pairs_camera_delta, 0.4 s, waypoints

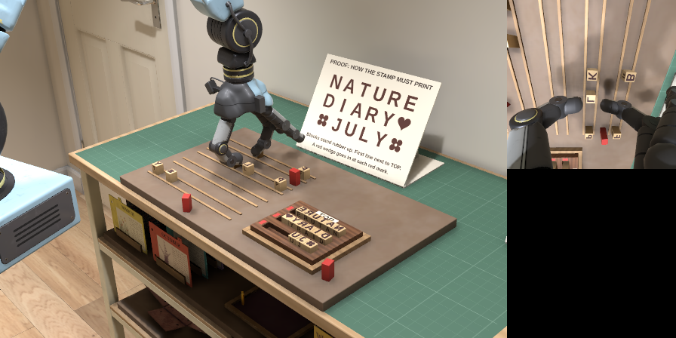R -13 -23 1445, 8 88 47, 75 -37 55, 27, tips 0 -26 158, 30 124 157, 0 24 160, -30 123 159. Camera 695, -5 -89 -46

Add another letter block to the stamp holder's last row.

position x=+1 y=+14 z=+7 rotation rx=-0.1 ry=+0.4 rz=+0.3 grip=-12 thumb thumb_x=+0 thumb_y=+5 thumb_z=+0 index index_x=+0 index_y=-1 index_z=+1 middle middle_x=+0 middle_y=-8 middle_z=+0 ring ring_x=+0 ring_y=+2 ring_z=-1
